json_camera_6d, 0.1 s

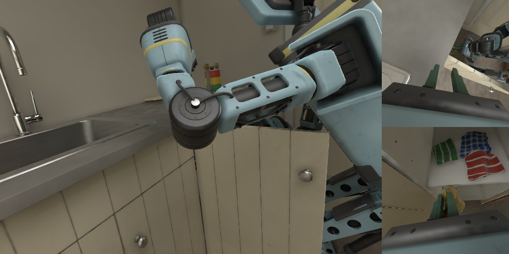R 160 135 891, -54 68 49, 42 -29 86, 10. L -16 -127 669, 28 71 65, 92 -1 -39, 30. Base. Camera 1064, -12 -96 -26
{"right": {"position": [0.160, 0.135, 0.891], "rotation": [-0.728, -0.673, 0.131, 0.421, -0.288, 0.860], "gripper": 0.010}, "left": {"position": [-0.016, -0.127, 0.669], "rotation": [0.268, -0.705, 0.656, 0.922, -0.009, -0.386], "gripper": 0.030}, "base": [0.000, 0.000, 0.000]}

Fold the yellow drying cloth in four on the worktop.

{"right": {"position": [0.182, 0.129, 0.886], "rotation": [-0.740, -0.661, 0.126, 0.405, -0.288, 0.868], "gripper": 0.005}, "left": {"position": [-0.016, -0.128, 0.669], "rotation": [0.268, -0.705, 0.656, 0.923, -0.009, -0.386], "gripper": 0.030}, "base": [0.000, 0.000, 0.000]}
